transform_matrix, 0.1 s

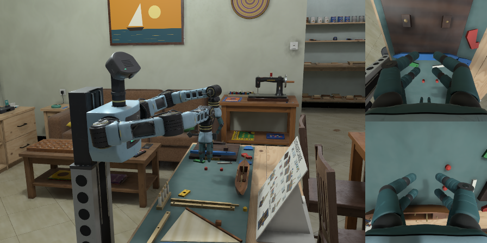R 431 133 99, 1 1 -100, 1 100 1, 36, tips 19 -26 131, 19 26 131, -19 26 131, -19 -26 131. L 431 412 160, 0 0 -100, 100 1 0, 26, tips 19 21 131, 19 -21 132, -19 -20 131, -19 21 131. Base. Camera 694 -1593 687, -21 95 -23, 98 21 -2
right matrix: -1.000 0.008 0.009 0.431 0.008 1.000 0.009 0.133 -0.009 0.009 -1.000 0.099; gripper: 0.036; thumb: 0.019 -0.026 0.131; index: 0.019 0.026 0.131; middle: -0.019 0.026 0.131; ring: -0.019 -0.026 0.131
left matrix: -0.006 1.000 0.000 0.431 1.000 0.006 -0.004 0.412 -0.004 0.000 -1.000 0.160; gripper: 0.026; thumb: 0.019 0.021 0.131; index: 0.019 -0.021 0.132; middle: -0.019 -0.020 0.131; ring: -0.019 0.021 0.131
base: 0.000 0.000 0.000

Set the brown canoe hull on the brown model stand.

right matrix: -1.000 0.008 0.009 0.431 0.008 1.000 0.007 0.134 -0.009 0.007 -1.000 0.099; gripper: 0.035
left matrix: -0.007 1.000 0.000 0.431 1.000 0.007 -0.007 0.413 -0.007 0.000 -1.000 0.159; middle: -0.019 -0.021 0.131
base: 0.000 -0.052 0.000
